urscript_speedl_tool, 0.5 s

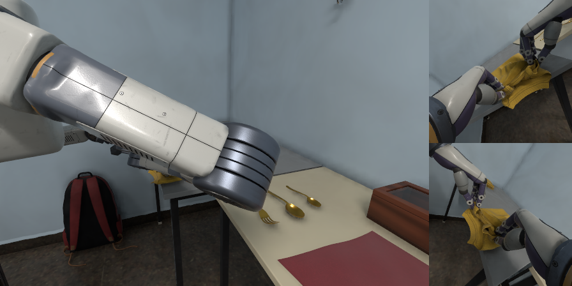R -161 321 685, 1 90 43, 25 -42 87, 0, tips 16 37 125, 22 52 126, 2 52 126, -13 46 122, -28 49 110. L -242 322 781, 43 90 2, -86 42 -27, 0, tips 14 -44 124, 19 -56 127, 5 -49 126, -13 -47 122, -28 -48 109. Camera 1142, 0 31 95, 100 0 0

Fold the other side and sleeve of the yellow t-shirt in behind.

speedl(in_tool([0.014, -0.015, 0.005, 0.00, 0.00, 0.00]), a=5) # right
rq_move(255) # right
set_thumb([0.000, 0.000, 0.000]) # right
set_index([0.000, 0.000, 0.000]) # right
set_middle([0.000, 0.000, 0.000]) # right
set_ring([0.000, 0.000, 0.000]) # right
set_little([0.000, 0.000, 0.000]) # right
speedl(in_tool([0.000, 0.014, 0.009, 0.00, 0.00, 0.00]), a=5) # left
rq_move(254) # left
set_thumb([0.000, 0.000, 0.000]) # left
set_index([0.000, 0.000, 0.000]) # left
set_middle([0.000, 0.000, 0.000]) # left
set_ring([0.000, 0.000, 0.000]) # left
set_little([0.000, 0.000, 0.000]) # left
